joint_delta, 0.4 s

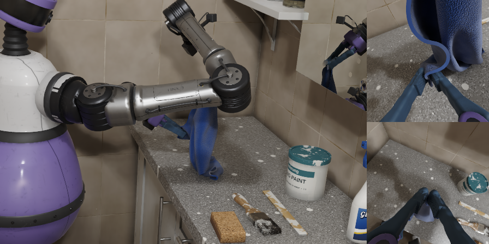R joints 115 64 -81 118 -108 106 79, 480 -371 1236, 58 -33 -74, -54 -84 -5, 2. L joints 64 -12 -77 83 -153 56 42, 466 -284 1003, 49 -68 -54, -81 -59 0, 2. Torso joints 252. Camera -1140 -1096 1674, 84 42 -33, 47 -88 7

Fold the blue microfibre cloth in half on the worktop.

R489558497456476450385499 L618476506546607572538498
